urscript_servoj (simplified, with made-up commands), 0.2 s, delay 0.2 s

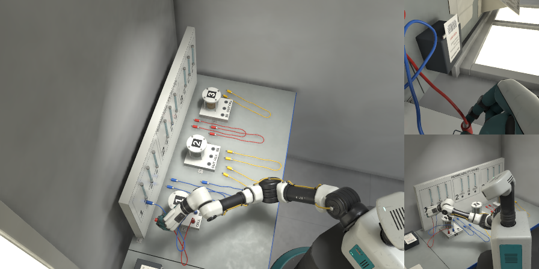R joints 24 45 87 39 -46 -62, 605 -559 190, 54 -62 -57, 75 66 -1, 3, tips 15 34 124, 17 58 126, 7 45 63, -10 43 56, -22 42 51. Torso joints 312. Base. Camera 721 25 1762, -26 -46 -85, -86 51 -1
servoj([0.4255, 0.7916, 1.5206, 0.6880, -0.8089, -1.0847])
rq_move(248)
set_thumb([0.015, 0.034, 0.124])
set_index([0.017, 0.058, 0.126])
set_middle([0.007, 0.045, 0.063])
set_ring([-0.010, 0.043, 0.056])
set_little([-0.022, 0.042, 0.051])
set_torso([0.312])
set_base([0.000, 0.000, 0.0000])

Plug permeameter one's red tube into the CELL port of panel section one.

servoj([0.2893, 0.9087, 1.7550, 0.6399, -0.8555, -0.8480])
rq_move(255)
set_thumb([0.016, 0.049, 0.120])
set_index([0.019, 0.042, 0.120])
set_ring([-0.010, 0.043, 0.055])
